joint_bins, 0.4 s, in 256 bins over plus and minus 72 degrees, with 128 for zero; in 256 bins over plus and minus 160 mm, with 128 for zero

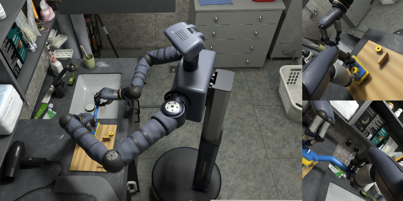R joints 60 9 -86 111 -15 -86 78, 518 117 1098, 63 14 -77, 73 23 64, 9, tips 16 34 125, 22 59 125, 4 57 125, -12 55 122, -28 56 109. L joints 85 63 -87 91 123 -76 -74, 493 277 1087, 0 0 -100, 12 99 0, 14, tips 15 -33 124, 23 -61 125, 6 -61 125, -10 -43 56, -22 -41 51. Torso joints 807. Base. Camera -105 980 2323, 22 -60 -77, -95 -30 -3

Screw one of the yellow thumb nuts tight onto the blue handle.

128 128 128 128 128 128 128 0 128 128 128 128 128 128 128 128 128 128 128 128 128 128 128 135 102 119 104 125 80 54 1 128 126 127 128 129 128 128 128 128 128 128 128 128 128 128 127 128 128 128
